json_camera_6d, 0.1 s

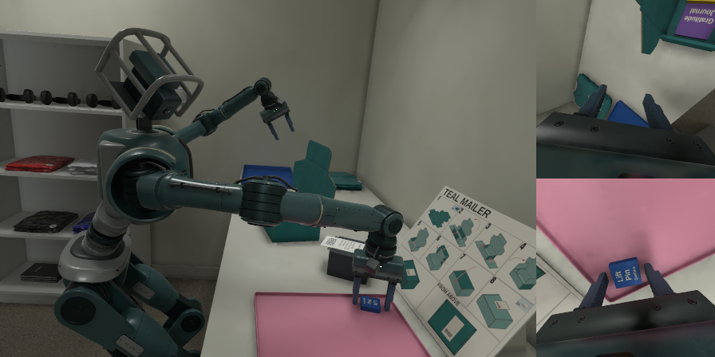R 248 296 852, -8 96 25, -97 -14 22, 63. L 67 -190 1473, 42 83 35, -87 49 -11, 64. Base. Camera 502, 7 -97 -25
{"right": {"position": [0.248, 0.296, 0.852], "rotation": [-0.245, 0.225, -0.943, -0.966, -0.135, 0.219], "gripper": 0.063}, "left": {"position": [0.067, -0.190, 1.473], "rotation": [0.264, 0.261, -0.929, -0.867, 0.486, -0.110], "gripper": 0.064}, "base": [0.000, 0.000, 0.000]}

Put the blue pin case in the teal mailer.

{"right": {"position": [0.248, 0.296, 0.852], "rotation": [-0.245, 0.225, -0.943, -0.966, -0.136, 0.219], "gripper": 0.042}, "left": {"position": [0.067, -0.190, 1.473], "rotation": [0.264, 0.261, -0.929, -0.867, 0.486, -0.110], "gripper": 0.064}, "base": [0.000, 0.000, 0.000]}
